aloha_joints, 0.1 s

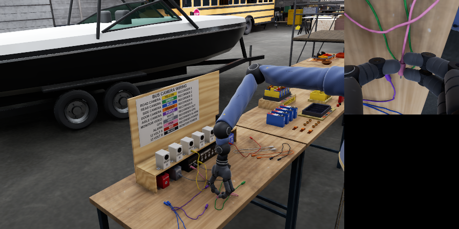R joints 89 40 -121 107 -51 -8 2, 691 -186 51, 4 15 -99, -87 48 4, 4, tips 0 -13 158, 15 12 159, -15 14 162. Torso joints 907. Base. Camera 553 1134 1012, 26 -90 -35, -97 -26 -5
[1.558, 0.695, -2.117, 1.860, -0.887, -0.136, 0.040, 0.03, 0.000, -0.013, 0.158, 0.015, 0.012, 0.159, -0.015, 0.014, 0.162, 0.907, 0.000, 0.000, 0.000]

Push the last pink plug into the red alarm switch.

[1.561, 0.697, -2.113, 1.858, -0.890, -0.132, 0.050, 0.00, 0.000, -0.001, 0.150, 0.015, 0.004, 0.155, -0.015, -0.001, 0.154, 0.907, 0.000, 0.000, 0.000]
